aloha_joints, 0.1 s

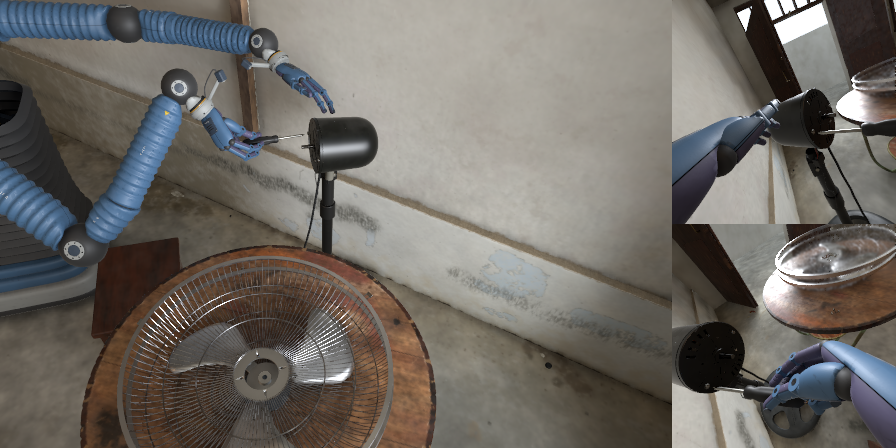R joints 63 34 -15 106 14 -107 132, 896 -431 835, 80 22 -56, -8 -89 -46, 17, tips 14 27 144, 24 56 142, 6 61 143, -9 36 58. L joints 106 -8 -78 33 112 -37 -14, 1037 -331 828, 2 -53 -85, -69 61 -40, 5, tips 62 -120 84, 26 -137 132, -5 -143 138, -21 -132 135. Torso joints 126. Camera 765 -1476 1616, 23 65 -73, 96 -29 5
[1.844, -0.148, -1.363, 0.567, 1.946, -0.642, -0.243, 0.04, 0.062, -0.120, 0.084, 0.026, -0.137, 0.132, -0.005, -0.143, 0.138, -0.021, -0.132, 0.135, 1.096, 0.599, -0.261, 1.848, 0.251, -1.866, 2.310, 0.14, 0.014, 0.027, 0.144, 0.024, 0.056, 0.142, 0.006, 0.061, 0.143, -0.009, 0.036, 0.058, 0.126]

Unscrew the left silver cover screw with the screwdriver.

[1.843, -0.147, -1.362, 0.568, 1.946, -0.642, -0.244, 0.04, 0.062, -0.121, 0.084, 0.026, -0.137, 0.132, -0.005, -0.143, 0.138, -0.021, -0.133, 0.135, 1.065, 0.505, -0.062, 1.804, 0.440, -1.888, 2.398, 0.02, 0.016, 0.053, 0.142, 0.022, 0.047, 0.139, 0.006, 0.045, 0.135, -0.009, 0.036, 0.058, 0.126]
